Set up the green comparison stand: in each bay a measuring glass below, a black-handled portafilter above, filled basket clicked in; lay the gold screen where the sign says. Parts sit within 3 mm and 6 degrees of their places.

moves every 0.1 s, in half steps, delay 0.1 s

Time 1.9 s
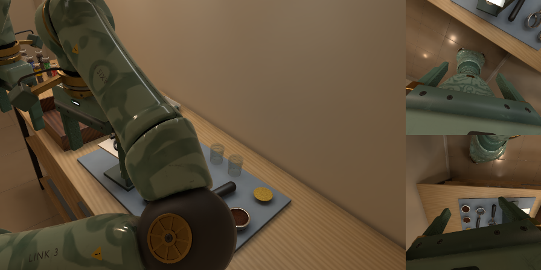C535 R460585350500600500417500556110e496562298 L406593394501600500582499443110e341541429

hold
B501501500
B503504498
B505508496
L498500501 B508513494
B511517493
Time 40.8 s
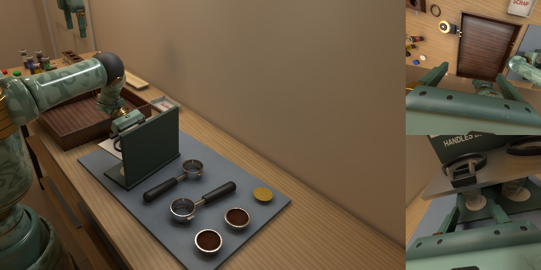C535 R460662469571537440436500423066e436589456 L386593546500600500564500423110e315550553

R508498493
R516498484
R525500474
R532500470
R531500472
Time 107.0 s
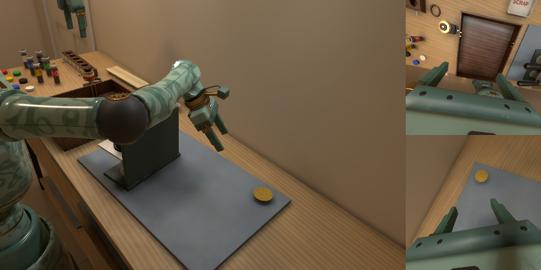C535 R520636434554584490481500402076e464580374 L386593546500600500564500423110e315549553

R585554453500490489500
R588556454500492489500
R582558456501494491500
R573558462499496492500
R548552475500498494500e502524518
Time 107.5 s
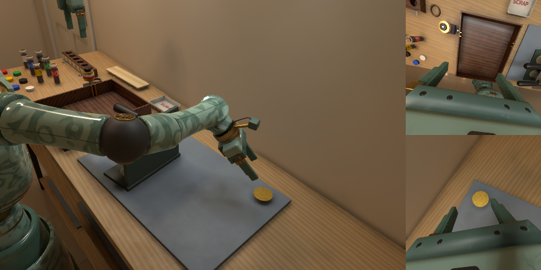C535 R543650421561579493489500401076e464590373 L386593546500600500564500423110e315549553

R521544488
R507528495501500497500
R500514500
R499504503
hold
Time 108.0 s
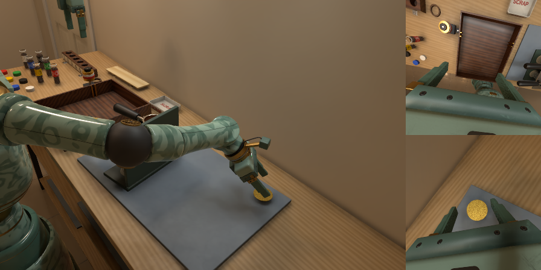C535 R551660418563577494490500400076e465594376 L386593546500600500564500423110e315549553

hold
hold
R501508496
R502518493
R502528493
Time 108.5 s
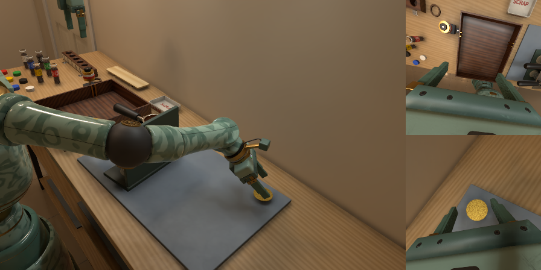C535 R551661417563577494490500400076e465595377 L386593546500600500564500423110e315549553

R501534496
R499532496
R499522498
R498510501
R498502501
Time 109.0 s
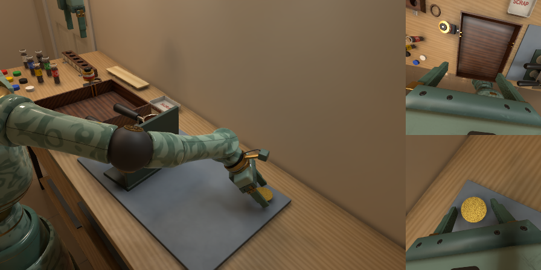C535 R551668416564577494490500400076e465599378 L386593546500600500564500423110e315549553

hold
R499500498500500500477
hold
hold
hold
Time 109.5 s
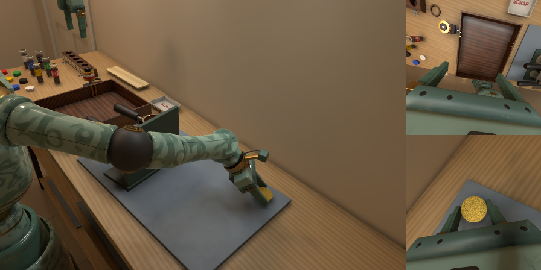C535 R551669416564577494490500400056e465599378 L386593546500600500564500423110e315549553

R500496500
R500480500500500500497
R500460500
R500440500500500500497
R499436498500500500497
R499452498500500500497
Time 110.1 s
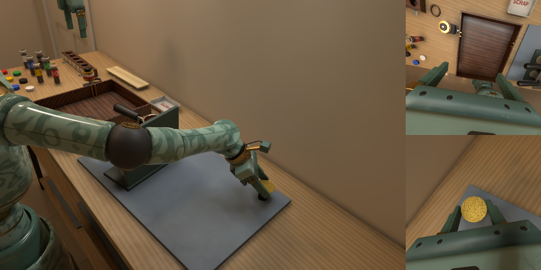C535 R551660416563577494490500400056e465596376 L386593546500600500564500423110e315549553

R500474500500500500497
R500490500500500500497
R500498500500500500497
R499500498500500500497
R499498498500500500497
R496496499500500500497
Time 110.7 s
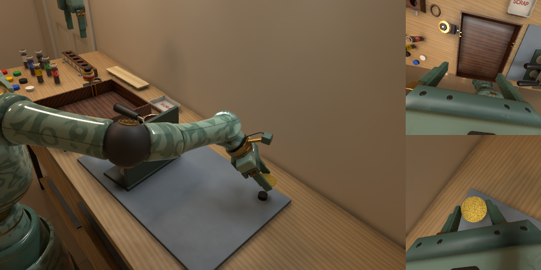C535 R551655416563577494490500400056e464593375 L386593546500600500564500423110e315549553

R484488503500500500497
R467478509501502502497
R440464517502502506497
R416454521501504508497
R402448524501506510497e489464470
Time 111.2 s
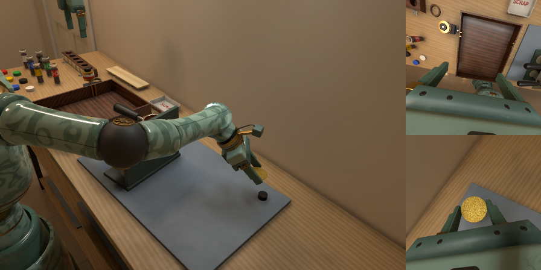C535 R542650419561579494489501401056e463590371 L386593546500600500564500423110e315549553

R400450524500506511497
R398450523500508511500
R396450524501510510500
R399448525502512512500
R399448525502514512500
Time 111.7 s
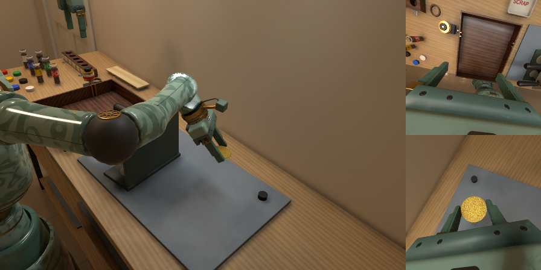C535 R515636426554584491482501402056e461582364 L386593546500600500564500423110e315549553

R397448526502514512500
R397448526502516512500
R397448526502518512500
R397450526501518510500e502454535
R395452526502520512500
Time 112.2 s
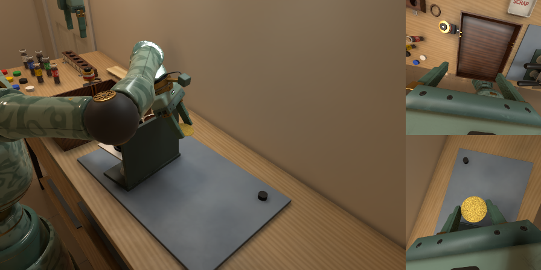C535 R488623432544589486468501405056e461575368 L386593546500600500564500423110e315549553

R393456527504522511500
R391466528504524511500
R390480526504526511500
R395504526506526511500
R402528524506524511500
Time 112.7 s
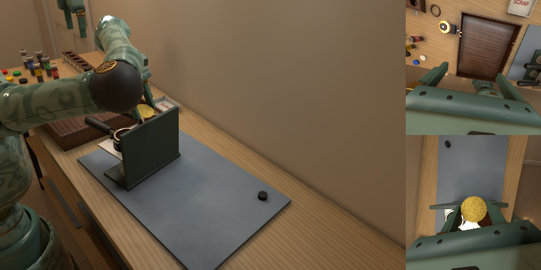C535 R460614439533592481449501414056e462565380 L386593546500600500564500423110e315549553

R420552520506522511500
R440566515505516507500
R463560509502510506500
R482544504
R492526503
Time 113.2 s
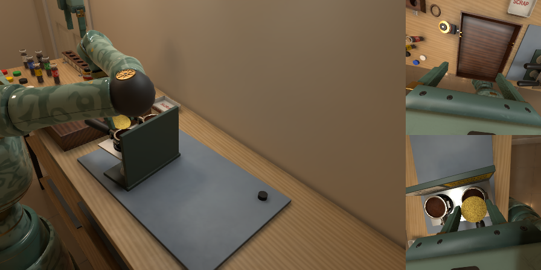C535 R444628443525595479437500423056e465575392 L386593546500600500564500423110e315549553

hold
R500502500
hold
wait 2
R502500495
R509500490
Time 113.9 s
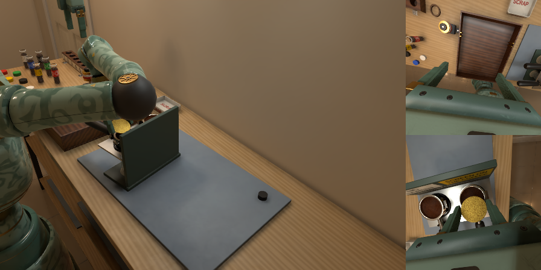C535 R444630443525595479437500423056e466577393 L386593546500600500564500423110e315549553

R516502486
R522502484
R517508488
R510512492
R504512494
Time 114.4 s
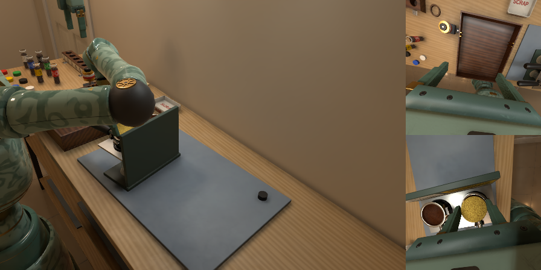C535 R448632440524595480437500423056e466578387 L386593546500600500564500423110e315549553

R502510495
R501506497
R501504497
hold
hold
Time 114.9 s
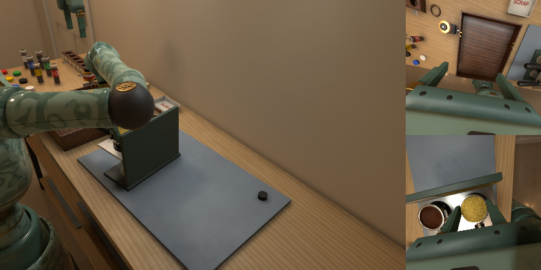C535 R449633440524595480437500422056e466579387 L386593546500600500564500423110e315549553

R501504497502502499510
hold
R501506496500500500500
hold
R501492497
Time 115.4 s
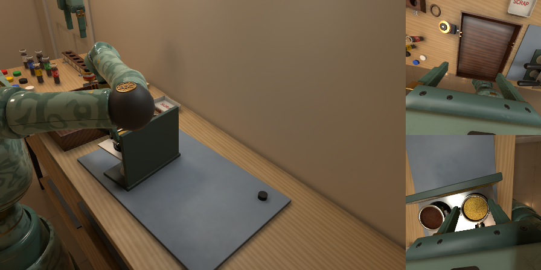C535 R449633440524595480436500423065e466579386 L386593546500600500564500423110e315549553

R499470498
R488446508499500498534
R468432524
R457438534500500500500
R454458537
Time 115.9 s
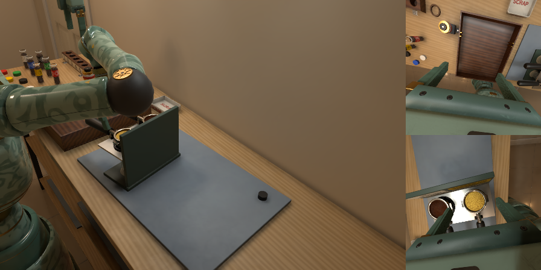C535 R445622443525595480436500423100e465573390 L386593546500600500564500423110e315549553

R461478528
R478492516
R491496505
hold
hold
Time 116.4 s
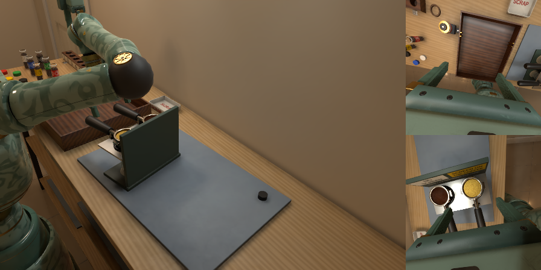C535 R439618448525595480437500423100e464569400 L386593546500600500564500423110e315549553

hold
hold
hold
hold
hold
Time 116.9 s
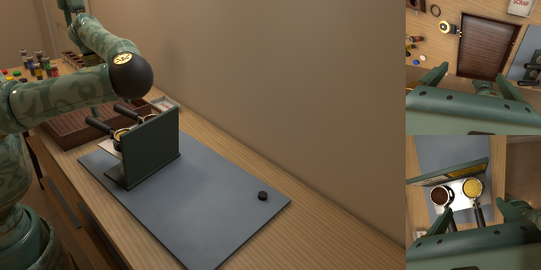C535 R439618448525595480437500423100e464569400 L386593546500600500564500423110e315549553

hold
hold
hold
hold
hold
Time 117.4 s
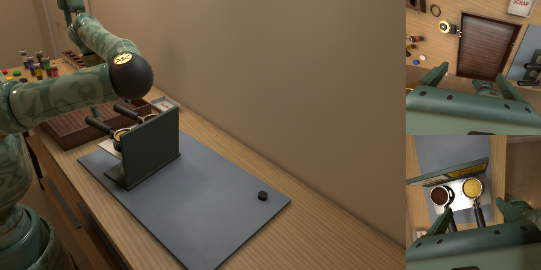C535 R439618448525595480437500423100e464569400 L386593546500600500564500423110e315549553

done
